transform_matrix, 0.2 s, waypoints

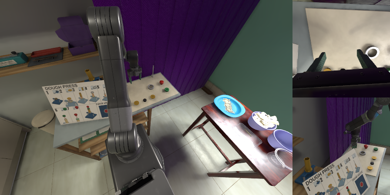R 534 -236 128, 0 1 -100, 13 -99 -1, 83. Base. Camera -100 -34 715, 56 -27 -79, -44 -90 0
matrix: 0.992 0.126 0.002 0.534 0.126 -0.992 0.008 -0.236 0.003 -0.007 -1.000 0.128; gripper: 0.083
base: 0.000 0.000 0.000

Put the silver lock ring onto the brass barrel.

matrix: 0.986 0.169 -0.003 0.519 0.169 -0.986 0.001 -0.282 -0.003 -0.001 -1.000 0.107
